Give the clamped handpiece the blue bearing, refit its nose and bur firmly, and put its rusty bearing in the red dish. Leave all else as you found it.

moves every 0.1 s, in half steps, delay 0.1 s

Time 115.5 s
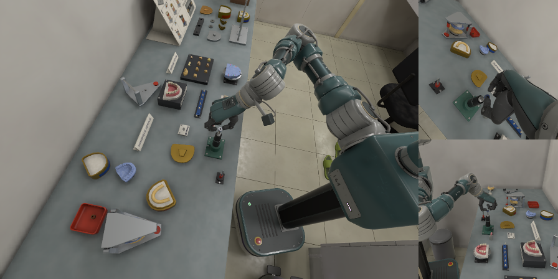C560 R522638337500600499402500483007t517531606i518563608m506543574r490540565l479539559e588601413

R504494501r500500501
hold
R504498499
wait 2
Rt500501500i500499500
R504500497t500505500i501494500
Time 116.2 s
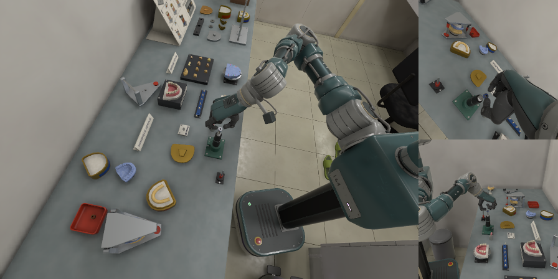C560 R523637338500600499401500483008t518531606i518563608m506543574r490540566l479539559e589601413

hold
R504500497i500494500
Ri500494500
Rt500501500i501494499
Rt500502500i501495499
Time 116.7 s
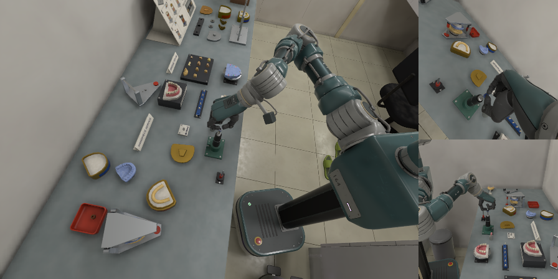C560 R523638338500600499401500483000t518536607i519554608m506543574r490540566l479539559e589601413

Rt500503500
Rt500503500
Rt500504500
Rt500505500
Rt500501499i500498499
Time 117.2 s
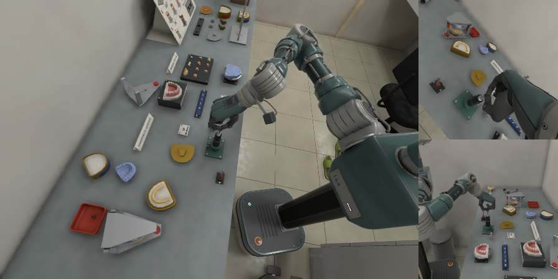C560 R523638338500600499402500483000t517539607i519552608m506543574r490540566l479539559e589601413

Rt500502498i500497498m500500498r500500498l500500498
Rm500500497r500500497
R504502497m500500497r500500497l501500497
R504504497m500500497r500500497l501501498
R502506500r500501498
R502506500m500500498r500501498l500501499
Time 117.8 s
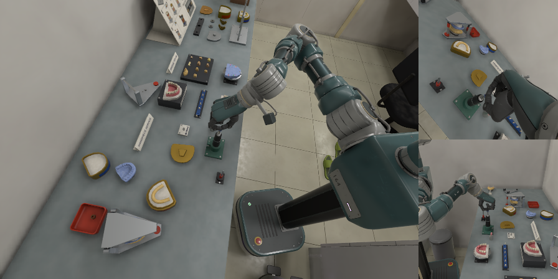C560 R523638338500600499402500483000t517540606i519551607m506543570r490540562l479540556e589601413

R504508499
R504508497t501505498i501495498
R504508497t501507496i501493496m500501498r499501498l500500498
Rm500500497r499500497
Rm500500497r500501497l500501498
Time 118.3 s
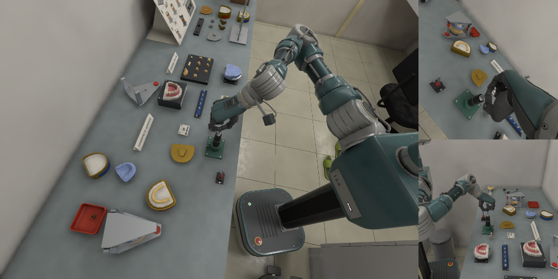C560 R523639338500600499402499483000t517541605i522550606m506544567r490541559l478540554e589601413

R502504500i499494497m500500497r500501497l500501498
Rl500501498
R502506500m500501498r500501498
R502510500
R502512500i498495498
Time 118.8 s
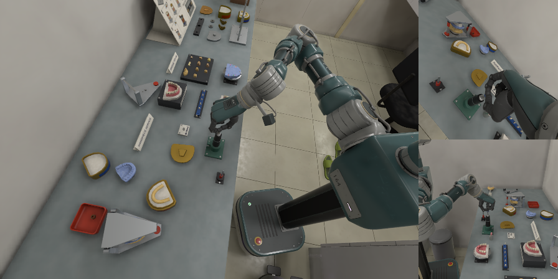C560 R523639338500600499402499483000t517541605i523549606m506545563r490543556l478542551e590601413

R502512500
R502510500
R502512502t502507497i500494497
hold
hold
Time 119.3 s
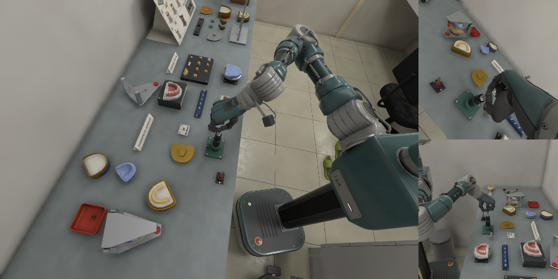C560 R523640337499600499402499482000t516540605i520550606m506545563r490543556l478542551e590601414

R503508504
R503504504
R502502502
R502500502
R504500499
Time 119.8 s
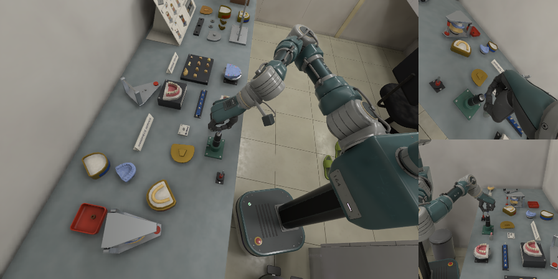C560 R523640338500600499402500483000t516540605i520550606m506545563r490543556l478542551e590601414

hold
hold
R502498498
R502494498t502503498i500498498m500500502r500499502l500499501
R502490498t502496500i499506500m500500504r500499504l501497503
R504490497t501491502i498512501m500498508r500498508l501498507
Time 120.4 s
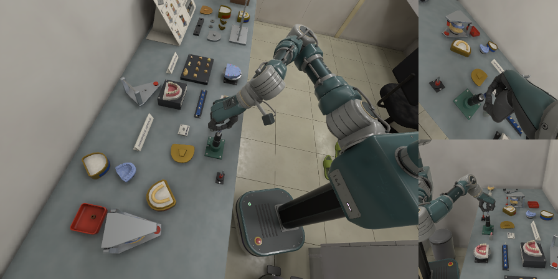C560 R523639338500600499402500483000t517540605i519551607m506545564r490542557l478541552e590601414

R504492497t500492501m500499509
Ri499507501l500500504
R502498498t500498500m500500502r500500502
Rm500500501r500500502l500500501
Rm500500501
hold
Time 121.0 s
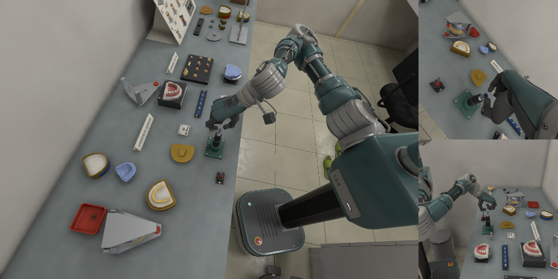C560 R523638338500600499402500483007t517531607i518563608m506543573r490540566l478539559e589601413

hold
R502500498t500505500i500495500
R501502496
R501504496i501495500
R502502498
hold
Rt500498499i500498499
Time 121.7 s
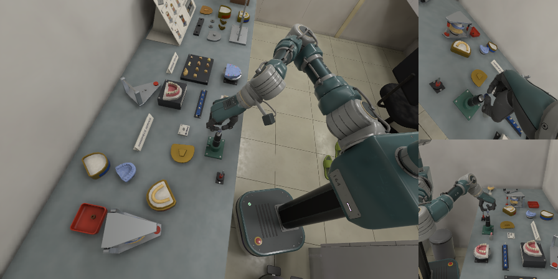C560 R523639338500600499402500483000t517536607i519557608m506543574r490541566l478539559e589601413

Rt501503497i501494497m500500498r500500498l501500499
Rt500499500i500499500m499500500r500499500l501500500
Rt500503499i500497499m500500499r500500499l500500499
Rt500500501i499503501m500500501r500500501l500500501
Rt500500501
R502502498
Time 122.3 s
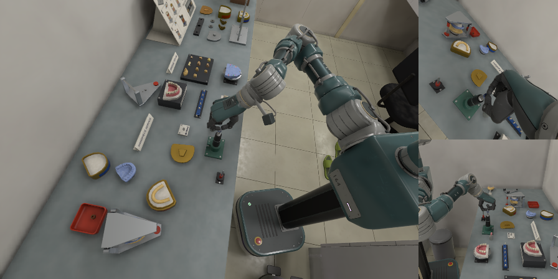C560 R523639338500600499402500483000t518538605i519554607m506543573r490540565l479539559e589601413

hold
R502504498
R504504497
R504504499
R502504500
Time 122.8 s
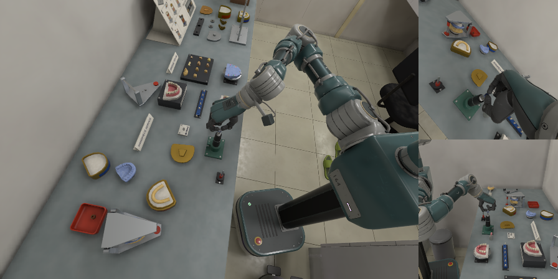C560 R523640338500600499402500483000t518537606i519557608m506543574r490540566l479539559e589601413

R502506498
R502506498i500501501
hold
Rt500499502
hold
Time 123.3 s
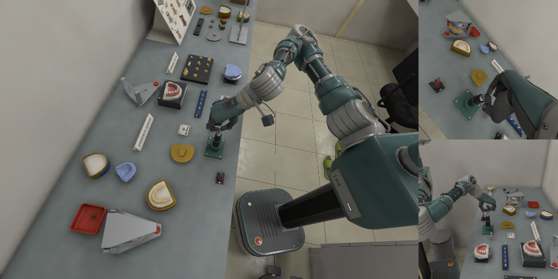C560 R523640338500600499402499483000t518538605i519556607m506543574r490540566l479539559e589601413

hold
Rt500498502i499502502
R504508499
R504510499
hold
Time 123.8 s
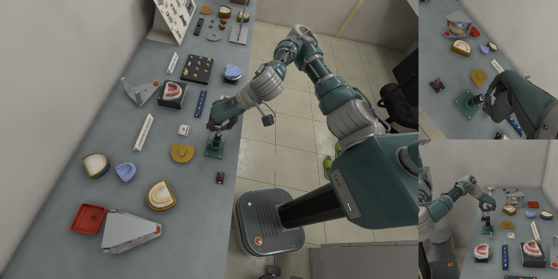C560 R523640338499600499402499483000t518538606i519556607m506543574r490540566l479539559e589601413

R504510499t499497503
R504510499i499502502
R504512499
R502512500t500497502
hold
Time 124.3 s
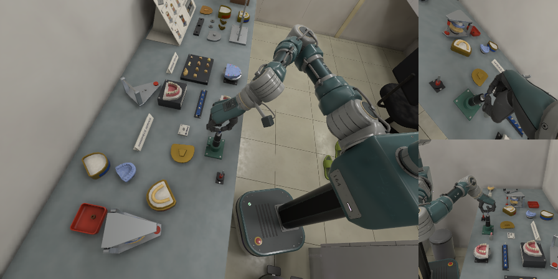C560 R523641338499600499402499483000t517537607i518557608m506543574r490540566l479539559e590602414

R502508500
hold
Rt500498501
hold
Rt500501500i500498501
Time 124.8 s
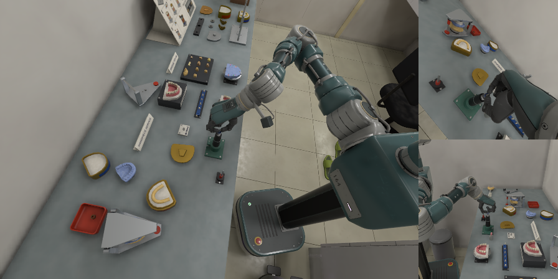C560 R523642338500600499402499483000t517536607i518557608m506543574r490540566l479539559e590602414

R504508499t500505500i501495500
R504510499i501495500
R504512499t500500499i500499499
R504514499t501503497i500496497m500500498r500500498l500500498
R504516499t501506496i501493496m500500497r500500497
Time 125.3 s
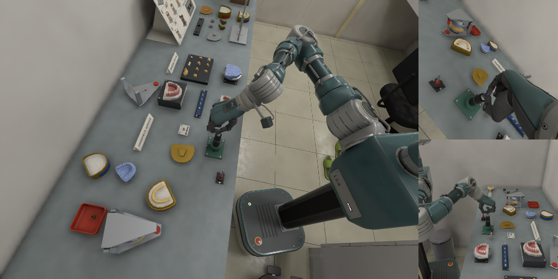C560 R523642338499600499402499483000t517538607i519555608m506543574r490540566l479539559e590602414

R504516499m500500497l501500497
R504516499m500500497r500500497
R504516497m500500497r500500497l501501498
Rm500500497r500500497l500500498
R504516499
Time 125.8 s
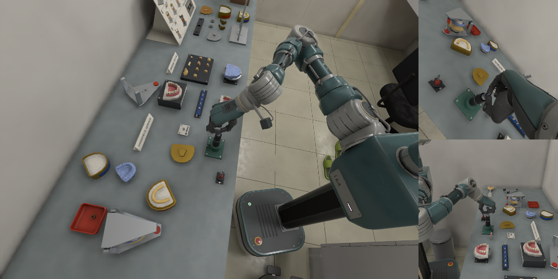C560 R523644338499600499402499483000t517538604i519555606m506543568r490540561l479540555e590602414

Rt502506498m500500497r500500497l500500498
hold
Rm500500497r500501497l500501498
R506518499
R506520497
R506522497t501506499m500501498r499501499l500501499
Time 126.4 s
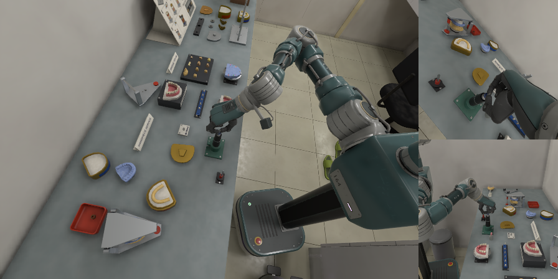C560 R523644338499600499402498483000t517538604i519555606m507544564r491541557l479540552e590602414

R506524497
hold
Rm500501500r500502499l500501499
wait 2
R506514499t502508498i502492498
R506506499t502509497i502491497
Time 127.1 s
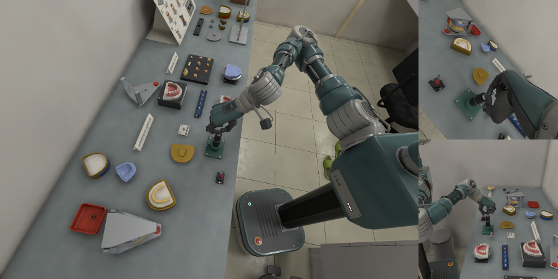C560 R523644338498600499402498483000t517538604i519555606m506545563r490543556l478542551e590602414

R506500497i501491497
R507496495t501508496i499492496
R507492495t501506497i499493497
R506490497t501501499i500497498m500501498r500501498l500500499
Rt501498501i500499499m500499501r500499501l501499501
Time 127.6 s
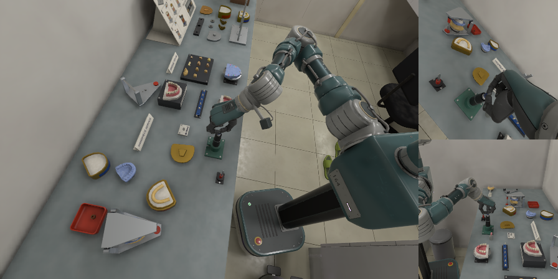C560 R523644338500600499402500483000t517539605i519555608m506545563r490543556l478542551e590602414

Rm500498505r500498504l501498504
Rm500498507r500498506l501498505
Rt500501500m500499506r500499505l501499504
Rt500500501i500500499m500500508r500499506l500499505
Rr500499505
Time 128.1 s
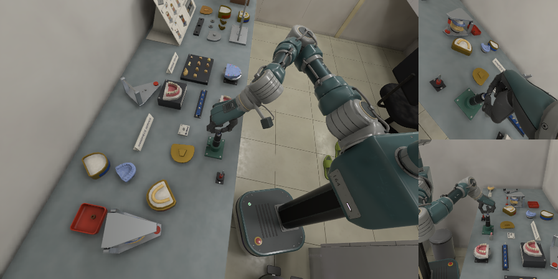C560 R523643338500600499402500483000t518537606i519556608m507543569r490541561l479540555e590602414

Rm500500502r500499503
Ri500499500m500500501r500500502l500500502
Ri500498500
hold
R500498498
Ri500498499
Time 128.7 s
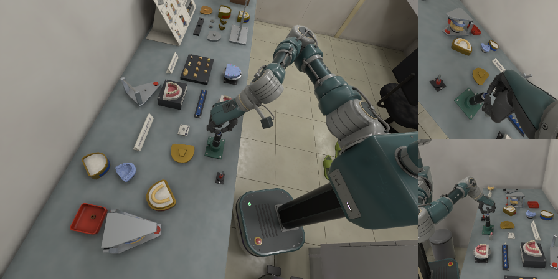C560 R523643338500600499402500483000t518537607i518557608m507543574r490540566l478539560e590602414

Ri500498499
hold
Rt499501499
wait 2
R502500500t500501499
R502502500
R502506498
R502506498
R502506498
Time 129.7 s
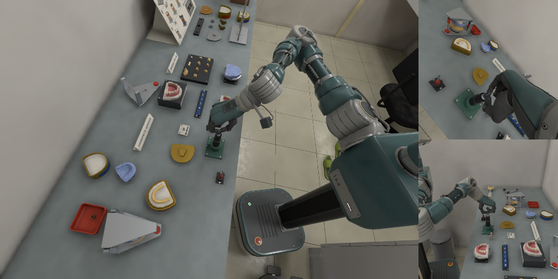C560 R523643338500600499402500483000t517537606i519556608m507543574r490540566l478539560e590602414

R502506500
R502506500
R502508498
R502510498
hold
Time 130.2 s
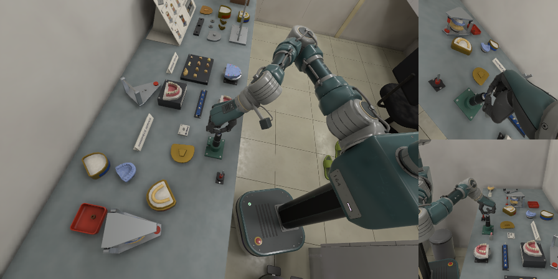C560 R523644338499600499402499483000t517537605i519555607m507543574r490540566l478539560e590602414

Rt501502500i500498500m500500499r500500498l501500498
Rt501505498i500496498m500500497r500500497
Rt501507497i501494498l501500497
R504510499m500500497r500500497
R504512499m500500497r500500497l501500497
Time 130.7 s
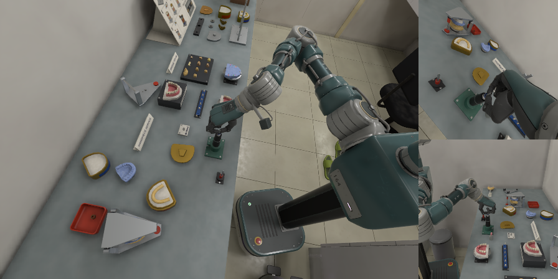C560 R523644338499600499402499483000t517538605i519555606m507543572r490540563l479539557e590602414

R504514499m500500497r500500497
R504516497
R504518497m500500497r500500497l500500498
R504520497i501494498m500500497l500500498
R504524499t501508497m500500497r500501497l500500498
R504526499i501493497m500500497l500501498
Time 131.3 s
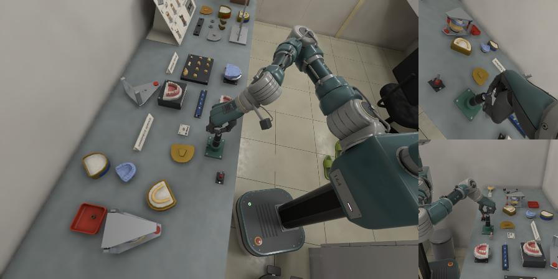C560 R522644338498600499402498483000t517538604i519555605m507543566r491540559l479539553e590602414

Rt502510497i502491497m500501498
R504526497t502511496i502490496r499501499l500501499
R504526497t502513495i502488495m500501499l500501499
Rm500501499r499501499
Rr500502499l500501500
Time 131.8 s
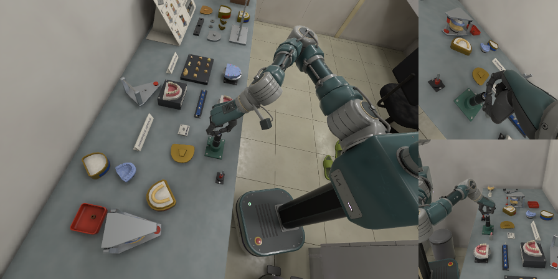C560 R523645338498600498402498483000t517538603i522555605m507544563r490542557l479541551e591603414

Rl500501500
R502528502
R502530502
R502534502
R503536504
R503538504
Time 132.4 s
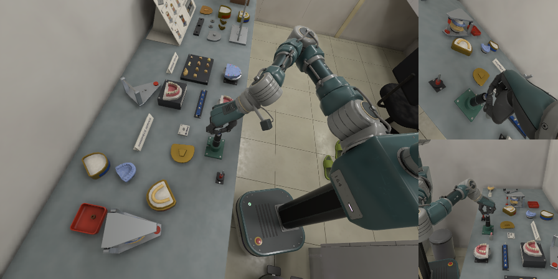C560 R523645338498600499402498482000t515538603i519556604m507545563r490543556l478542551e591603414

R503540504t504515494i502486494
Ri503485494
Rt505516494
Rt504517493i502484493
hold
R496502499500500500500
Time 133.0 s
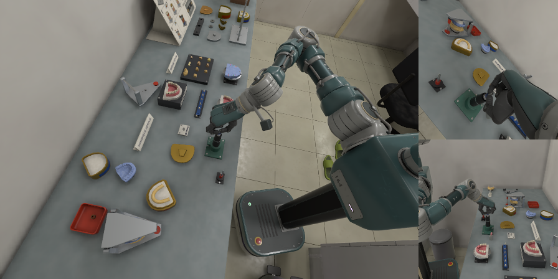C560 R523645338497600499402497482000t516538602i519556604m507545563r490543556l478542551e591603414

hold
hold
Rt504518489
hold
R499500496500500500500
hold
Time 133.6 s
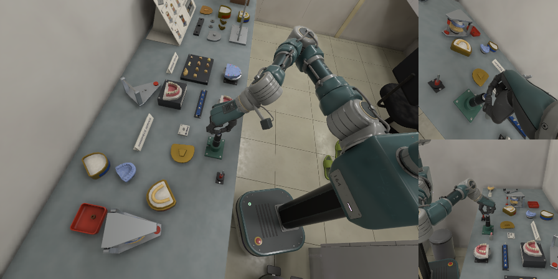C560 R522644338497600498402497482000t517538605i520554606m507545563r490543556l478542551e591603414

hold
hold
R502500498
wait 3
Rt503514492i502488493
Rt501505498i501496498
Rt500499500i500501500
hold
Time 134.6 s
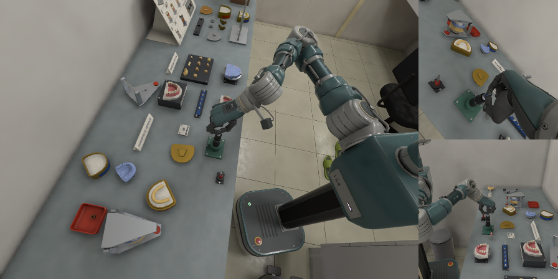C560 R522644338497600498402497482000t516538605i519554607m507545563r490543556l478542551e591603414

Rt500498500i499502500
Rt501497500i500503500
R502500498t501496500i500504500
hold
Rt500497500
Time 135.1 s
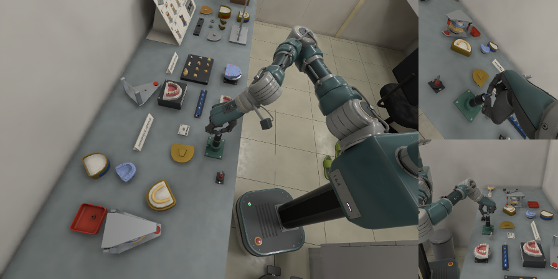C560 R522644338497600498402497482003t517533605i519558607m507545563r490543556l478542551e591603414

hold
Rt500500501i500501500m500500501r500499501l500500501
Rt500502501i499502501m500499505r500498504l501498503
Rm500499506r500499503l501497504
R502498498502500498500t501497501i499505501m500500506r500498506l500499504
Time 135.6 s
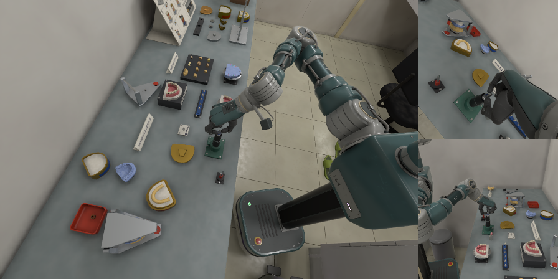C560 R522644338497600498402497482005t517533606i519560607m507544566r490542558l478541553e591603414

R502496498503500493500t500491501i498509500m499500506r500500504l500499502
R502492498t499488501i498513500m499500505r500500504l500500502
R502484498t499490501r500500502
R506474497t500495500r500500502l500500502
R506464499t500498499
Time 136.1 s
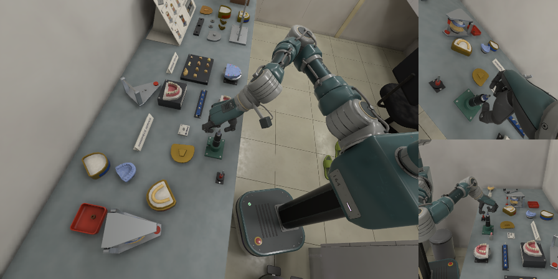C560 R522642338500600499402500482024t516520607i516574608m506544574r490541564l478539557e589602413

R504458499r500500502l501500502
R504462499r500499501
R504470497
R504480497l500500501
R502488498
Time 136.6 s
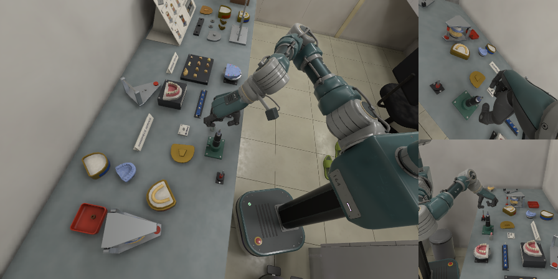C560 R523633338500600499402500482025t516519606i516575608m506544574r490540566l479539559e588600413

R502496500
hold
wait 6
Rt500500501i500501502m500499501
Rt501496508i500507510m500500512
Rt503486516i501519516m499511533
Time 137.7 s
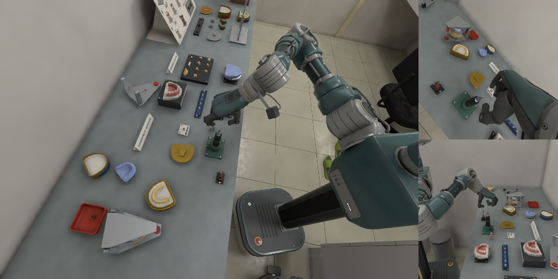C560 R523632338500600499402500482026t516519607i516576610m506543575r490540566l479539560e588600413

Rt499475516i505525513m499542547
Rt499474508i505519506m501555537
Rt498484500i506507501m502548516
Rt498493498i504503499m501526501
hold
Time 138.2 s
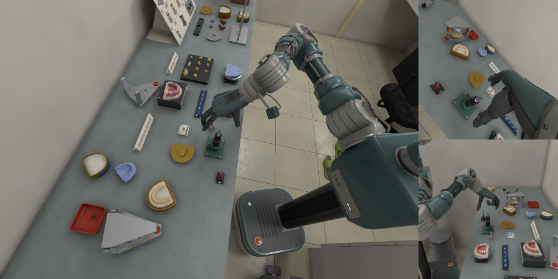C560 R523632338500600499402500482096t516489623i522602625m506600626r490540566l479539560e588600413

hold
R501500508t500508501i500497500m500494500
R502500520t500514501i500492499m500487500
R499504539500498500500t500515501i500493499m500487500
R496510554500496500500t500512500i500495498m500488500
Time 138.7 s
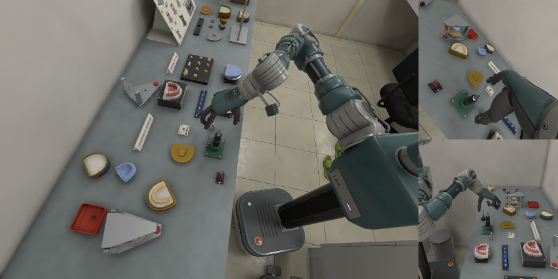C560 R522632341500600500402500482081t515499624i523594627m506596625r490540566l479539560e590601414

R494528566500494500500t500506500i500493499m500488500
R493548571500492502500t500507500i500490500m500495500
R495568558500492502500t500505500i500494500m500495500
R497576537500494500500t500501500i500499500m500499500
R499568516500496500500t500508500i500497500m500495500r500500499l500500499
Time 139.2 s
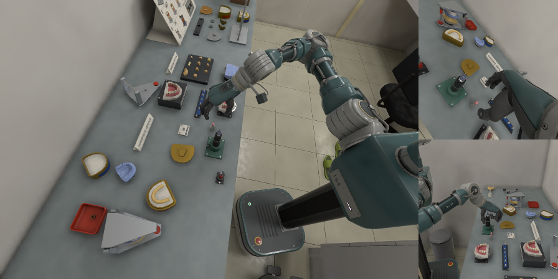C560 R521644357500600499403500476058t515510624i523584625m506584625r490540566l479539560e605606417

R501552504t500501500i500498500m500499500r499500500l501500500e516510499
R502534498500498502500t500507500i500496500m500496500l500500499
R502520498t500498500i501500500m500501500r500500501l500500501
R502512498
R502506498i500501500
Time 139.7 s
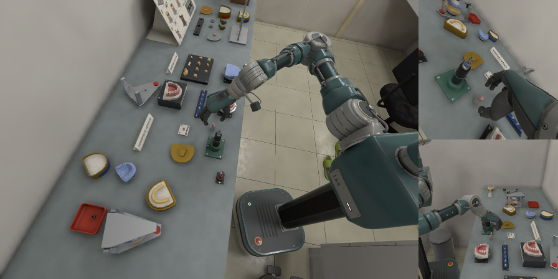C560 R520655359500600499403500474052t515514624i524581625m506581625r490540566l478539560e609608417

R502502498
hold
R502500498
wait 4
R504506497t500505500i500495500m500495500
R504516497
